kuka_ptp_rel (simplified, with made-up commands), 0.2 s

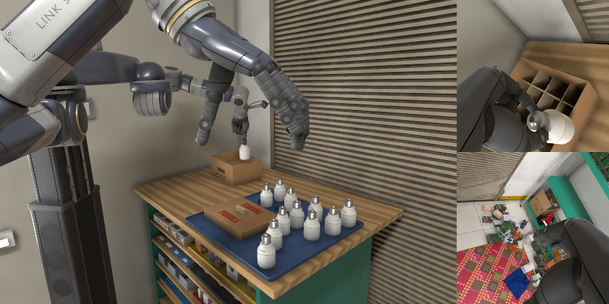R joints 67 94 -48 94 80 -98 23, 482 -343 435, 0 0 -100, 100 0 0, 96, tips 15 -12 123, 21 106 124, 4 106 125, -13 107 122, -28 104 102. L joints 97 101 -104 93 64 -81 102, 311 624 214, 0 -1 -100, 19 -98 1, 11, tips 15 -28 124, 15 -65 126, 6 -43 68, -10 -41 60, -21 -40 55. Torso joints 669. Base. Camera 540 -701 510, -22 94 -25, 98 21 -4

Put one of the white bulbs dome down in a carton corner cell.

R: PTP_REL {A1 0.05, A2 -0.23, A3 -0.15, A4 0.18, A5 -0.14, A6 0.13, A7 0.01}
L: PTP_REL {A1 2.81, A2 -1.43, A3 -0.32, A4 -6.08, A5 -0.82, A6 5.13, A7 -7.72}
L: GRIP(0.0)
SET_torso({t1 1.6})
